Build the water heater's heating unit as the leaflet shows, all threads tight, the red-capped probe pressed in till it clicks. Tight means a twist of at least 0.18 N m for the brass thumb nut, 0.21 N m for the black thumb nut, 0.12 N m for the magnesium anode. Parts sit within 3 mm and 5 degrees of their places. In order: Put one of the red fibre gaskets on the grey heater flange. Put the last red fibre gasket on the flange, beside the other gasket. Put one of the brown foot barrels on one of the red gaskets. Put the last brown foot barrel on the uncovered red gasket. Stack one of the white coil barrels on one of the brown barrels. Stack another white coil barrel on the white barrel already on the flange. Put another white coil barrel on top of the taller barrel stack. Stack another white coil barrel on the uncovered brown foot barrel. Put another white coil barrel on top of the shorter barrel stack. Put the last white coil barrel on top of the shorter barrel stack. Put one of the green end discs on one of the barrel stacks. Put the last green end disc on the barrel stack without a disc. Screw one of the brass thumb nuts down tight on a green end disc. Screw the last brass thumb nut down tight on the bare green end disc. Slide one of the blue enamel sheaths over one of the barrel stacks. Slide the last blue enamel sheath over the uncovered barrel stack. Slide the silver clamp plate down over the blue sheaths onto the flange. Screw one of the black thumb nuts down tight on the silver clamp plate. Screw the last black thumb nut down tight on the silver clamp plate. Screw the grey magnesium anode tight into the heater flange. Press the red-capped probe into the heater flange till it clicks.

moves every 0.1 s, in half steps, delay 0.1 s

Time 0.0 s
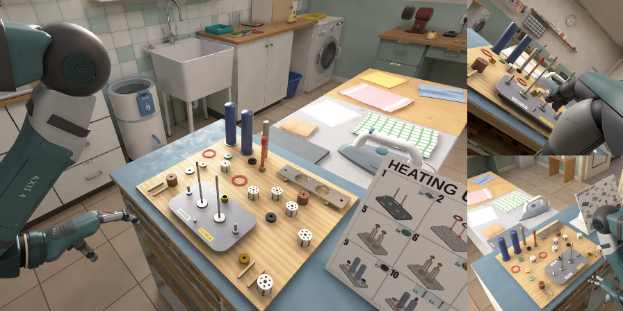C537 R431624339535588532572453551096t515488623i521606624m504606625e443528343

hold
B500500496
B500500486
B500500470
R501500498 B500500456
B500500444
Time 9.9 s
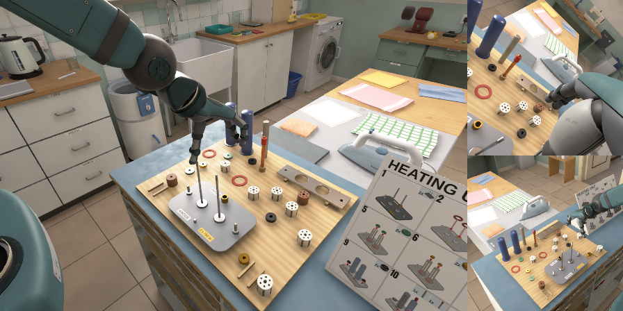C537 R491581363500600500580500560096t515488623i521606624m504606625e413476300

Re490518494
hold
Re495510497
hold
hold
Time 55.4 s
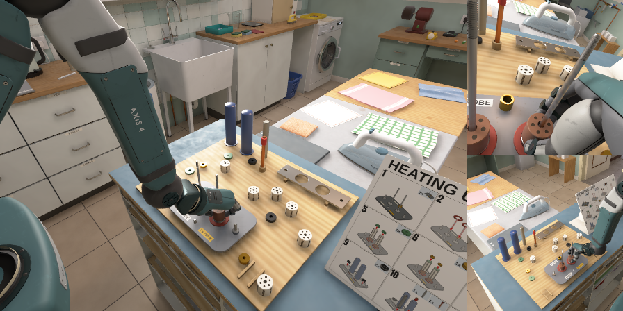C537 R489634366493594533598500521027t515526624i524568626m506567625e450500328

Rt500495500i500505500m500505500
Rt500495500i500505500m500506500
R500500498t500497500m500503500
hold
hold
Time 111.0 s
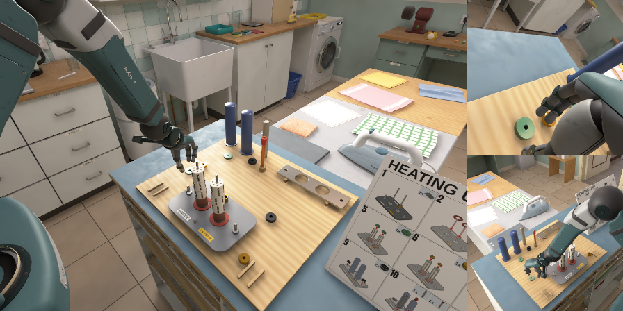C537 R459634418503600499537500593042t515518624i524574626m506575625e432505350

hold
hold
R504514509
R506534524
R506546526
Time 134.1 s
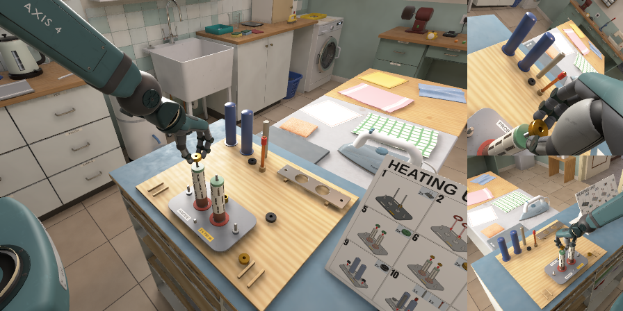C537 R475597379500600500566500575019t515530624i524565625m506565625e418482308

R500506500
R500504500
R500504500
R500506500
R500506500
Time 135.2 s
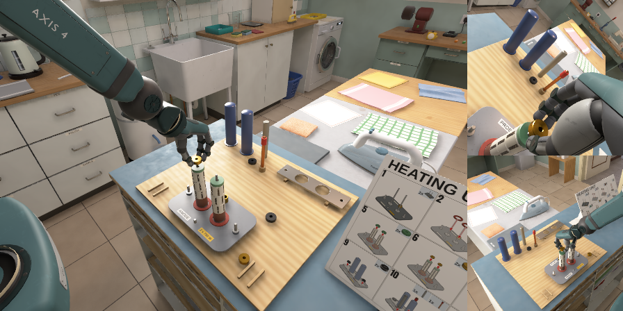C537 R475600379500600500566500575019t515530624i524565625m506565625e419483310

R500510500
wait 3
Rt500505499i499498500m500497499
Rt500502500i500499500m500499500
Rt500499500i500501500m500501500
Rt500497500i500503500m500503500
Rt500497500i500503500m500503500
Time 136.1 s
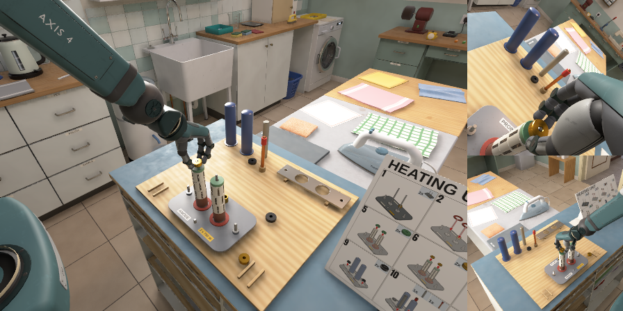C537 R475602379500600500566500575021t515530624i524565625m507565625e420483311

R500502500
Rt500498500
Rt500498500m500501500
R496498501500498500500t500498500
R477498509500494500500
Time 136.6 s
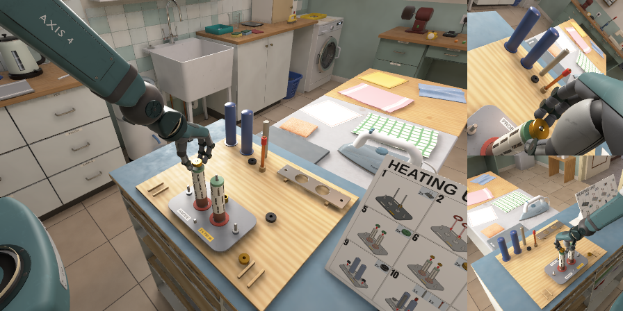C537 R475602379500600500566500575027t515526624i524568625m507568625e421483311

R467496510500492500500
R502498482500504500500
R547498454500518500500
R557500471m499494499
R537500509
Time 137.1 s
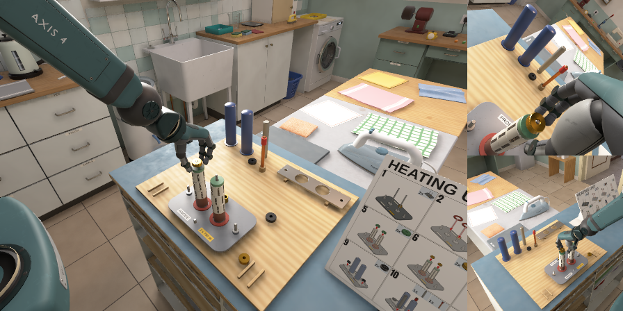C537 R477601376500600500569500573031t515525624i525572626m507570626e420483310

R493500544500490500500i499498500m500499500
R454500552500482500500m500501500
R444500525500484500500
R461500490
R509500455502510500500
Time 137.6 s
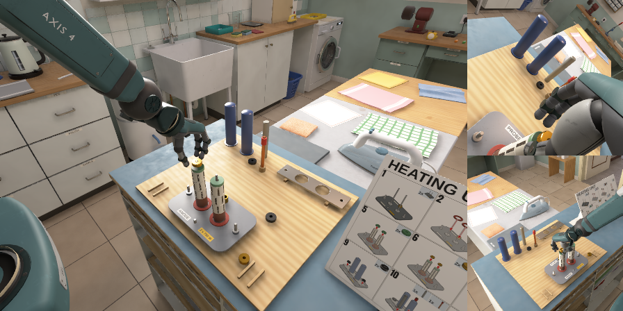C537 R471602383500600499562500578030t515524624i524569626m506569625e420483313

R551498443502522500500
R557502471
R536502511m500497499
R493500544500490500500
R454500550500482500500
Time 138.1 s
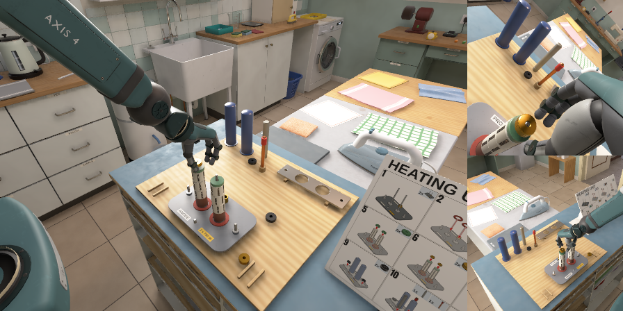C537 R479602379500600500569500573029t515525624i524569626m506569625e422483311

R445498523500484500500
R461498490500494500500
R509500457500510500500
R551500443500522500500
R557502469
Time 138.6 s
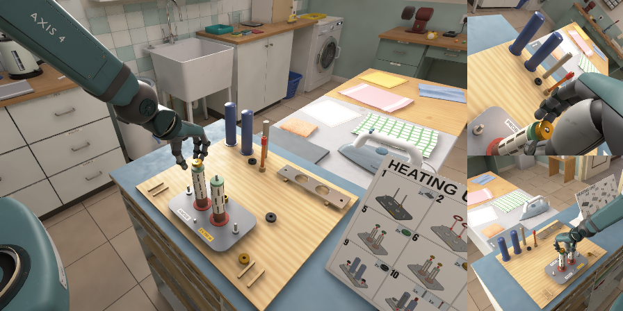C537 R474601378500600500566500575032t515525624i524570626m507573626e419483310

R537502509500504500500i499496499
R493500544500490500500
R454500552500482500500
R444500525500484500500
R461500490500494500500
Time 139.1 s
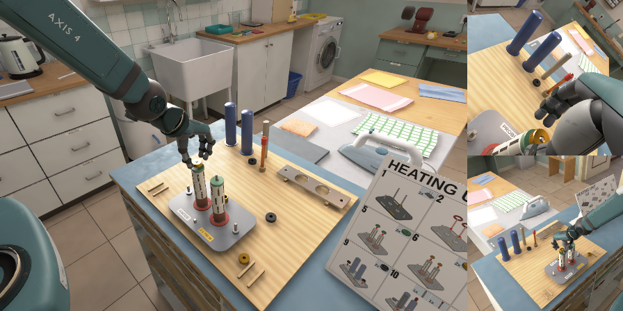C537 R474602383500600500563500578031t514523625i524569625m507569625e421484313

R509500455502510500500
R552500441502522500500
R557502471
R534502511
R493500544500490500500
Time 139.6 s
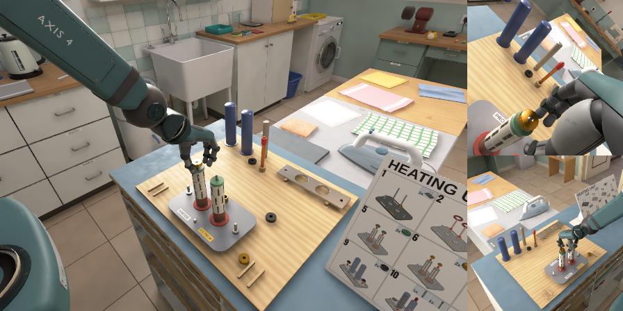C537 R479602377500600500569500572030t515525624i524570625m507569625e421483310

R456500551498482500500
R445498523500484500500
R461498490
R509500457502510500500
R551500443500522500500
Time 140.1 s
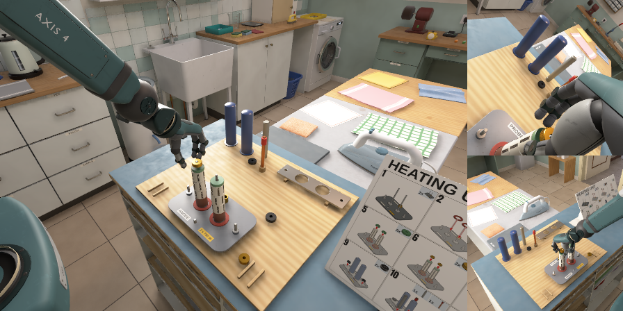C537 R471602381500600500563500578030t515525624i524569625m507570625e419483311

R557502471
R534502511500504500500
R491500543500490500500
R456500551500482500500
R447500524500484500500
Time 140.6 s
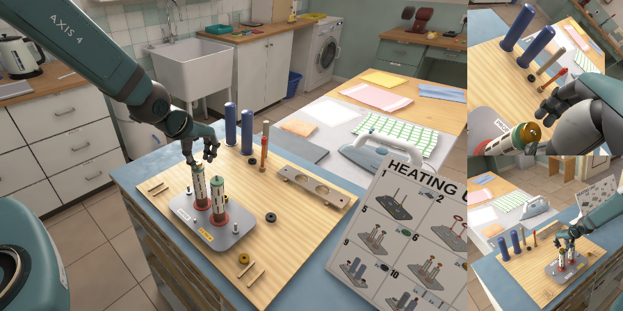C537 R477602381500600500566500575032t512522625i524569625m507569625e422484312

R461500490500494500500
R507500456502510500500
R551500443502522500500
R557502469
R537502509498504501500
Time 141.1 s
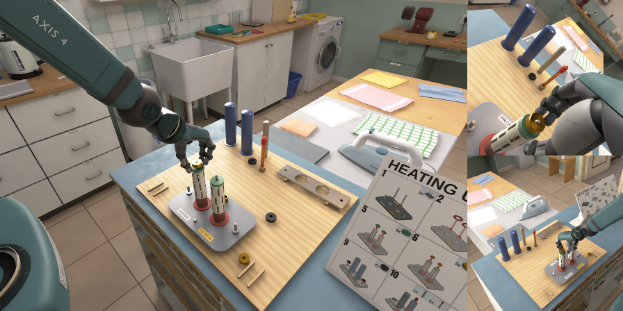C537 R477602376500600501569500572031t515525624i524572626m507570625e420483310

R493500544498490500500
R454500552500482500500
R444498525500484498500
R461498490502494500500
R509500455502510500500
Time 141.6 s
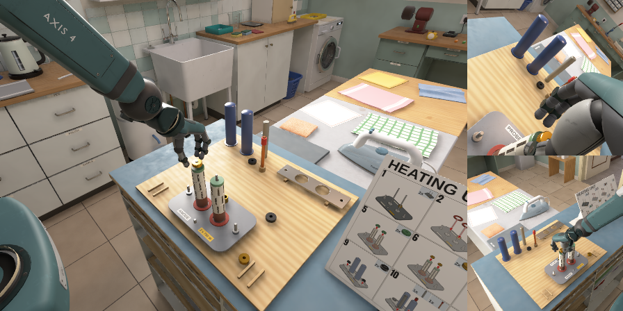C537 R472602383500600500562500579030t515524624i524569625m507569625e421484313

R552500441500522500500
R557502471500516502500
R534502511500504502500
R491500543500490500500
R459500549500482500500
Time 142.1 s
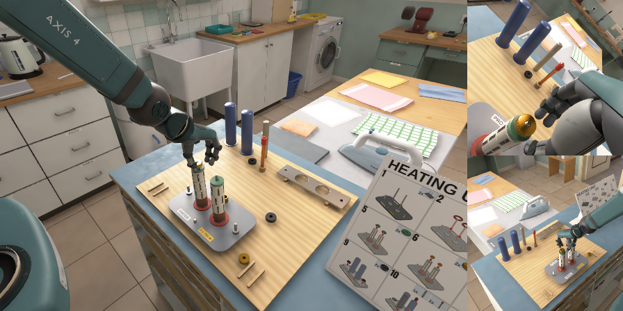C537 R479602379500600500569500573029t515525624i524569625m507569625e422484312

R471500517500490500500
R500500484500504500500
R510500476
hold
hold
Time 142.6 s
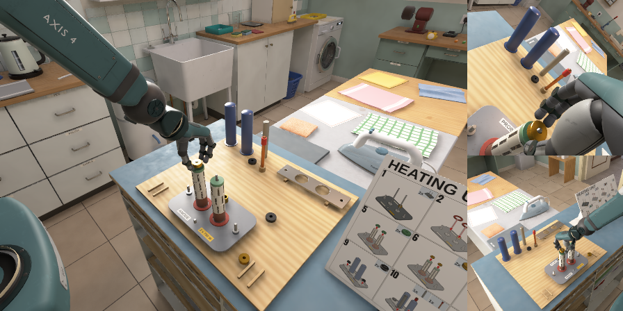C537 R476602380500600500566500575029t515525624i524569625m507569625e421483312

hold
R476500506500494500500
R461500509500490500500
R497500481500504500500
R545502453500518500500
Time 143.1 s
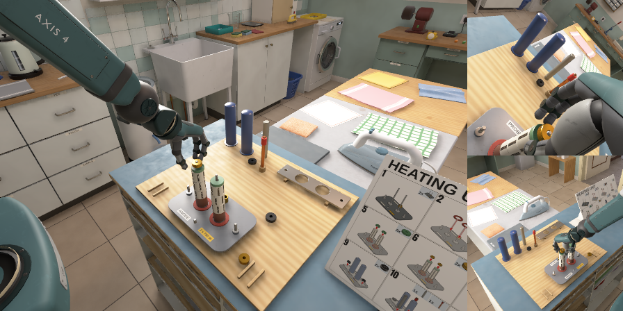C537 R471602381500600500563500578031t515525624i524569625m507572626e419483311

R557502471500516500500
R537500509500504500500
R491500543500490500500
R454500552500482500500
R444498525500484500500
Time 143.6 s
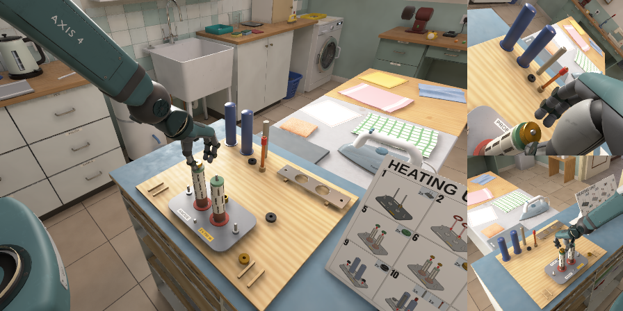C537 R477602381500600500566500575032t512522625i524569625m507569625e422484313

R461498490500494500500
R509500455502510500500
R551500443502522500500
R557502471
R536502511
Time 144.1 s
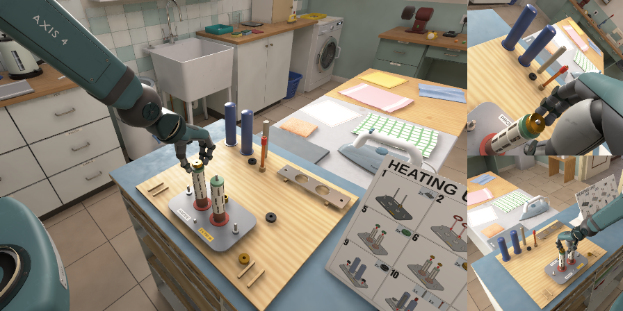C537 R477602376500600501569500573031t515525624i524572626m507570625e420483310

R493500544498490500500
R454500550498482500500
R445500523500484500500
R461500490
R509500457502510500500
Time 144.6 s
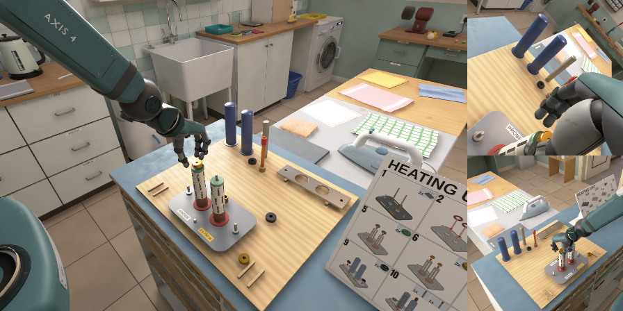C537 R471602383500600499562501578030t515524624i524569625m507569625e421484313

R551500443502522500500
R557502471
R536500511
R493500544500490500500
R454500550500482500500
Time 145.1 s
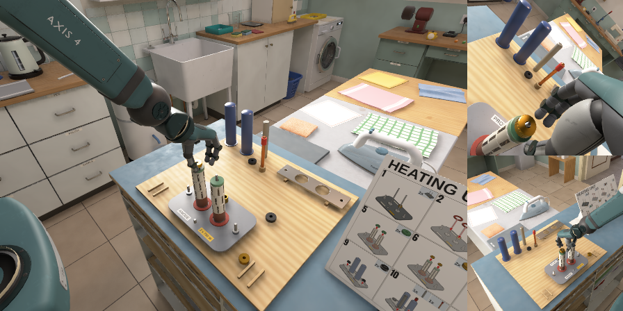C537 R479602379500600500569500573029t515525624i524569625m507569625e422484312

R445500523500484500500
R461500490500494500500t504505500
R509500455500510500500t501501500
R551500443500522500500
R557502471
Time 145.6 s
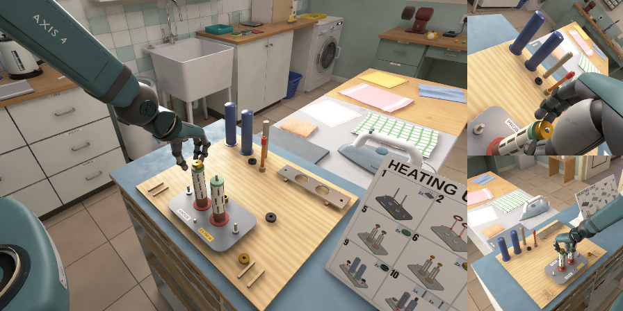C537 R474602378500600500566500575032t516525625i524570626m507573626e419483311

R536502511500504500500
R491500543500490500500
R454500550500482500500
R445498523500484500500
R461498490500494500500t503504499
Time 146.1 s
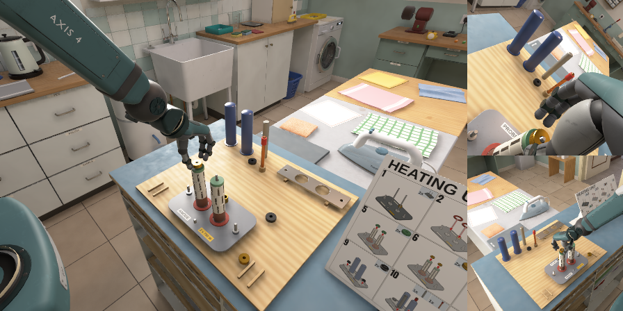C537 R474602383500600500563500578031t514522625i524569625m507569625e422484313

R509500457502510500500t501502500
R551500443502522500500
R557502471
R537502509498504500500
R494500542498490500500
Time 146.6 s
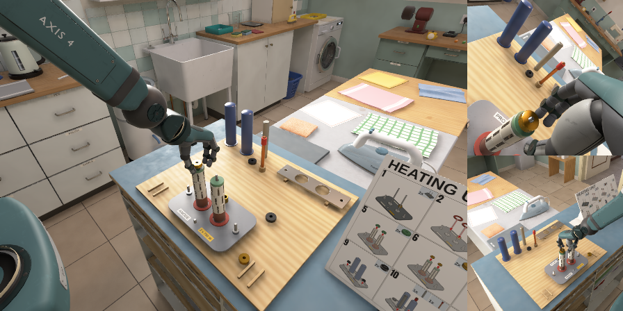C537 R479602377500600500569500572029t515525625i524570625m507569625e421483311

R454500552500482500500
R444500525500486500500
R461500490
R509500455500510500500
R552498441502520500500
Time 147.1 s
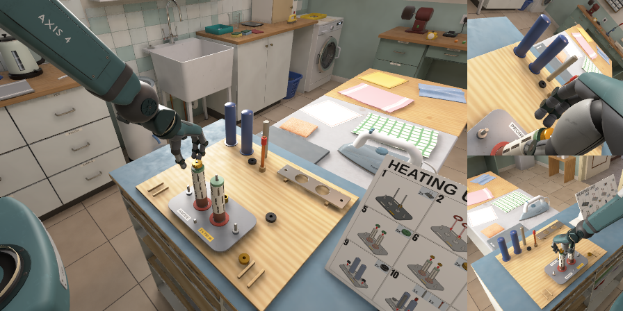C537 R471602381500600500563500578029t515525625i524569625m507569625e420483312

R557502471500516500500
R536502511500504500500
R493500544500490500500
R454500552500482500500
R445498523500484500500
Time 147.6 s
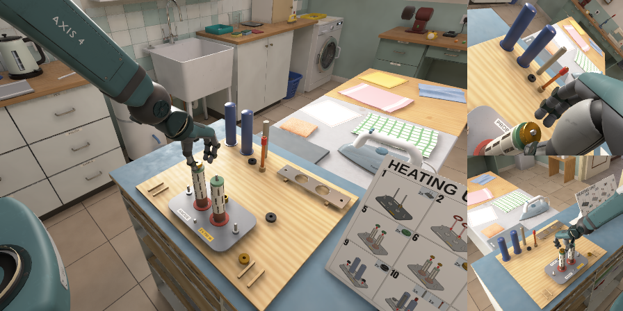C537 R477603381500600500566500575033t512521625i524569625m507569625e422484313

R461500490500494500500
R509500455500510500500
R551500443502522500500
R557502471
R534502511
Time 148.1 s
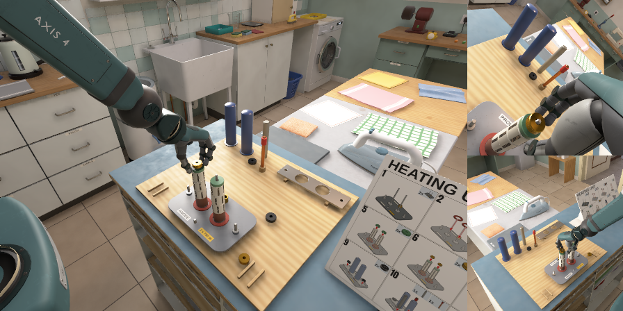C537 R477603376500600501569500573031t515525625i524572626m507570625e420483310

R493500544498490500500
R459500549498482500500
R469498517500490500500
R498498485502504500500
R510500478
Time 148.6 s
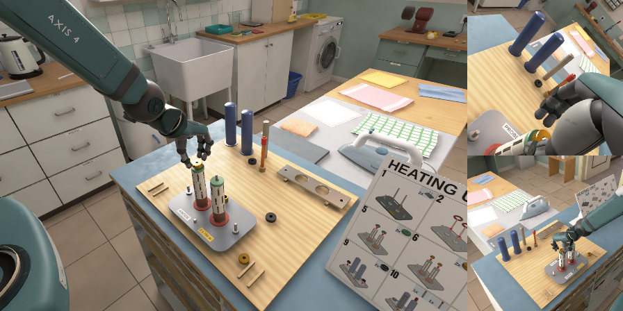C537 R474602382500600500564500577030t515524625i524569625m507569625e422484313

R505500489
R500500498500500500500
hold
R500500498499496498500t500499500m500501500
R498500501491478487500
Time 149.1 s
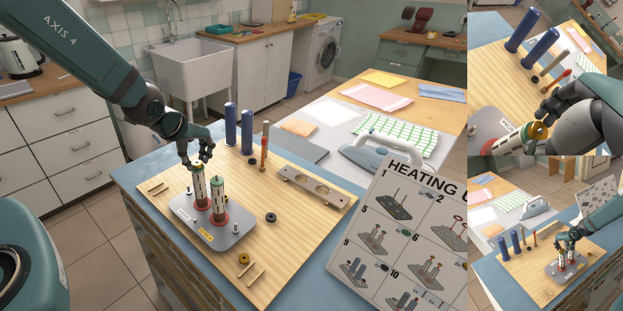C537 R475603380500600500566500575029t515525625i524569625m507569625e421484312

R495502505483458477500
R494502507483450471500
R493502502484450467500
R492502500488454466500
R492502500490458467500t500506500i500495500m500495500
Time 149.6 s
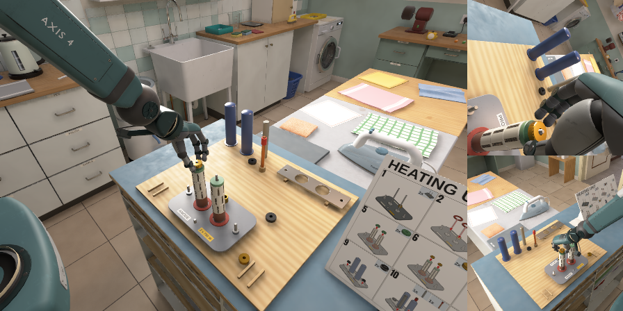C537 R475603380525596491533500594030t515524625i524569625m507569625e421483313

R496502501495474480500
R498502500498492493500t500506500i500495500m500495500
R500500500t500501499i500495500m500495500
R500500502500500500500i500495500m500495500
Rt500506498i500498499m500499499
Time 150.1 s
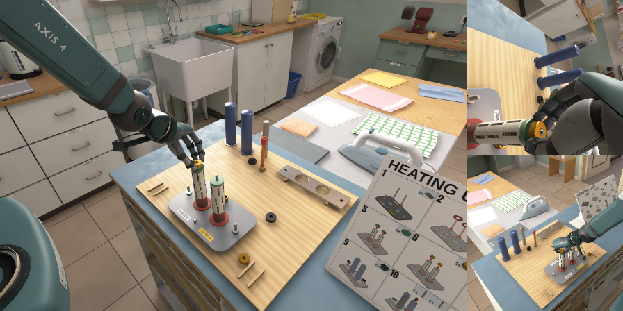C537 R475603380538592493518500598021t515527625i524563626m507563626e420483312

R500500500t501517496i499495498m499496498
Rt502526492i498492497m499492496
R502500500501502502500t503527491i498490497m499490496
R504498501503516513500m500489495
R508498502506530524500i499490496
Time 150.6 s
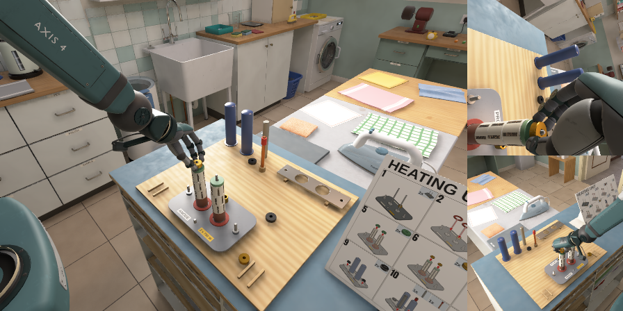C537 R475603380537593493520500598017t515530624i523561625m506563625e420483312

R508498502509538529500
R508498500511542530500
R508498500516544529500
R509498498518548527500
R509498496518548527500t508526491i498493498
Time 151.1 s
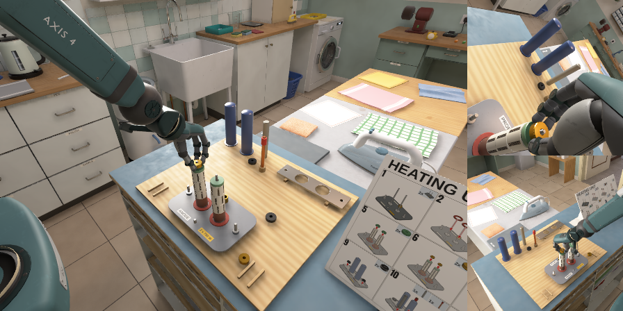C537 R475603380510599495553500585016t511530624i524559624m507562624e421484313

R507498496520548526500
R507498496523548522500
R505500495526546521500
R505500495526544519500t510525491i498491497
R503500495529542517500
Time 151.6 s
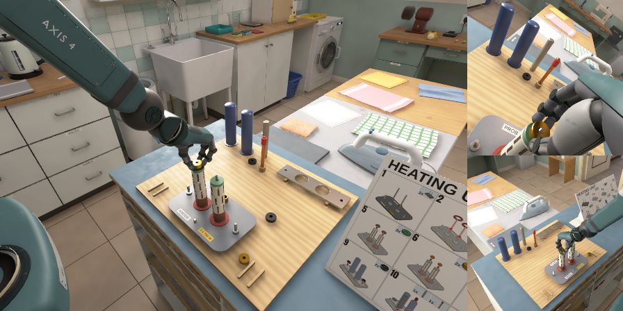C537 R475603380490598515583500556016t511531624i524561625m507563624e421484312

R501502494530540514500
R501504494528536513500
R501504496518522509500t511525491i497490496
hold
Rt513526491i498489496
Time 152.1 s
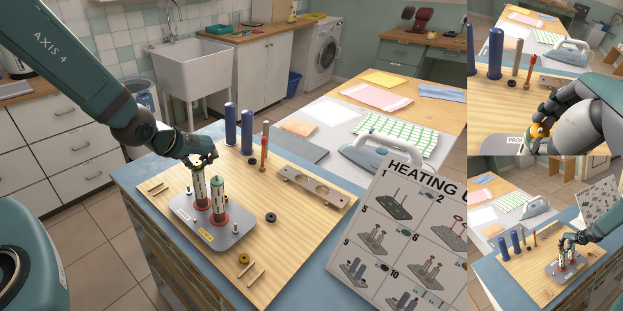C537 R476603380488591538595499532017t511530624i524561625m507563624e422483311

hold
Rt510520494i499492497m499492498
R500502500t503507498i499497499m499497499
R502500500498498500500t500499500i499501500m500501500
R501502504483482494500t500497500i499503500m500503500
R500500506468462488500t500496500i499505500m501505500
R498500508462448480500t503495500i500507500m500508501
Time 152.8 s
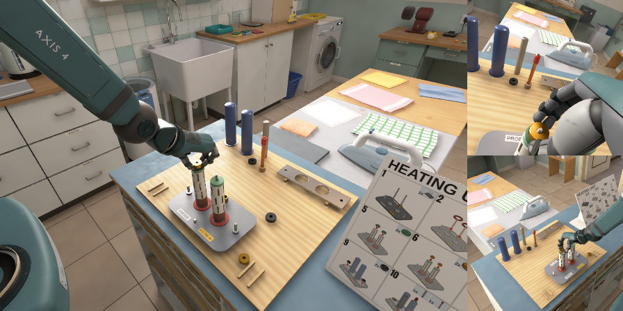C537 R476603380488595530592499540022t511527624i523564625m507564623e421483311

R496500509463440476500t503496500i501505500
R494498509466438471500t503499500m499501501
R494498507469436467500t502500500
R493500504474436465500
R491500504477438461500
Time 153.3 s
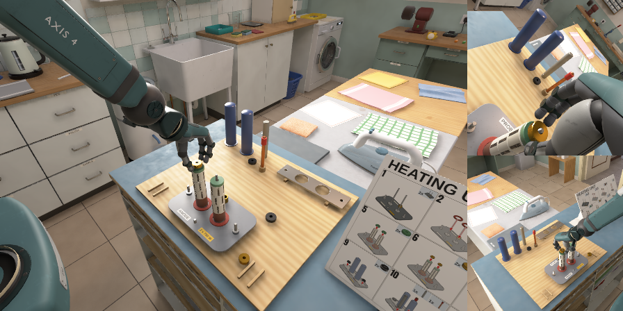C537 R476603380507600496557500582031t514524624i524570625m507569625e421484312

R491502502484440459500
R490502500487448460500t501505500i500495500m500496500
R494502500492468475500
R498502500496488491500t500505500i500495500m500496500
Rt500501500i500495500m500496500
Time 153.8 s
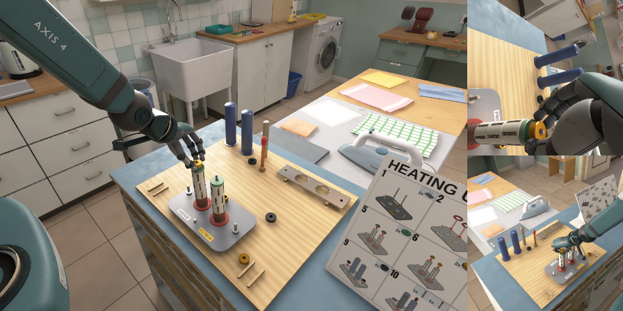C537 R475603380538592493518500598023t515527624i524565625m506566625e420483312

R500500500t500499500i500495500m500496500
Ri499500500m500496500
Rt500501500i499498500m500501500
Rt501511497i499495498m500497498
Rt502518495i499490497m499493497
R500500500t501515496i499491497
R500500500501502502500t501517495i499490497m500493497
R502498500503516513500
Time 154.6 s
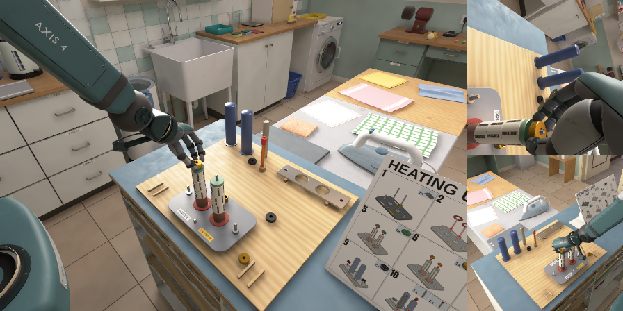C537 R475603380538592493518500598018t515529624i524562625m506561625e420483312

R504498501506530524500t502517495i498491497
R506498500509538529500t503518495i498491497
R506498500511542530500t504521494i498490497m499492497
R507498498514544528500t506523492i498489496m499491496
R507498498516546527500t507524492i498489496m499490496
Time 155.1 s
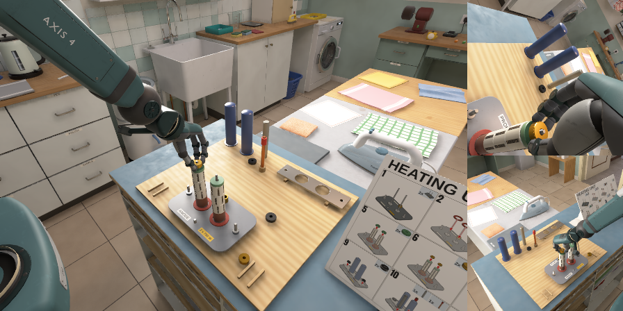C537 R475603380514599492546500589017t511529624i524561625m506561624e421484313

R507498496518548525500t509524492
R507498496521548524500t511524492
R505498495523546522500
R504498493524546520500t514524492
R504500493526544519500
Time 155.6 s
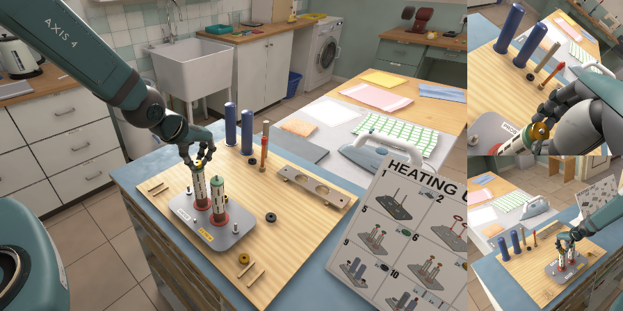C537 R475603380492599510578500563016t507530623i524559625m506562624e421484312

R504502493529542517500
R502502492530540514500t516524492i497490496
R500504492528536513500
R499504496518522509500
Rt517525491m499490497
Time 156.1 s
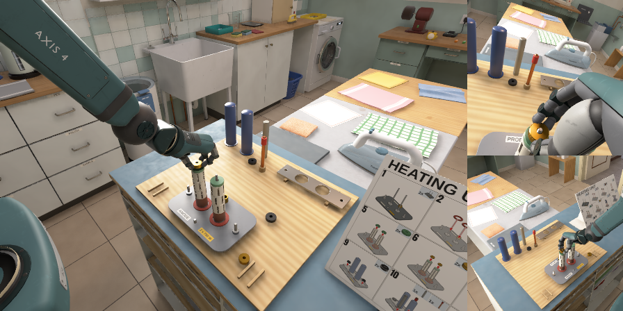C537 R476602380488592537595500533017t509530624i523560625m506562624e421483311

hold
Rt508523491
Rt503517494i499492497m500493498
R500502498t500506498i500497499m500497499
R500502498498498501500t499499500i500501500m500501500
R500502502483480494500t499497500i500503500m500503500
